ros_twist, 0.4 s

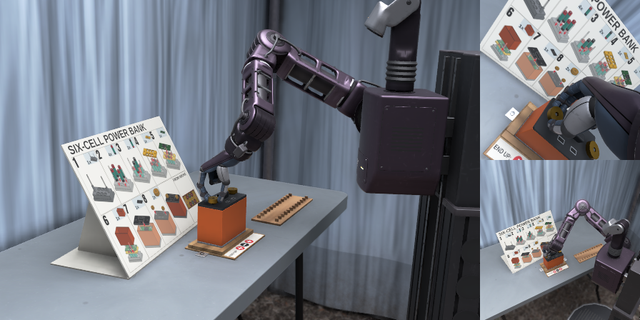R 458 43 125, -1 0 -100, 94 -34 -1, 18, tips 13 25 104, 20 55 105, 5 56 105, -8 33 49, -17 33 45. Base. Camera 356 1251 505, 4 -97 -23, -100 -4 3

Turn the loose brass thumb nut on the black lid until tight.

twist: {linear: {x: 0.001, y: 0.003, z: 0.000}, angular: {x: -0.01, y: -0.01, z: -1.69}}
gripper: {position: 0.003}
thumb: {thumb_x: 0.000, thumb_y: 0.000, thumb_z: 0.000}
index: {index_x: 0.000, index_y: 0.000, index_z: 0.000}
middle: {middle_x: 0.000, middle_y: 0.000, middle_z: 0.000}
ring: {ring_x: -0.002, ring_y: 0.002, ring_z: -0.001}
little: {little_x: -0.001, little_y: 0.003, little_z: -0.004}
cmd_vel: {linear: {x: 0.000, y: 0.000}, angular: {z: 0.000}}
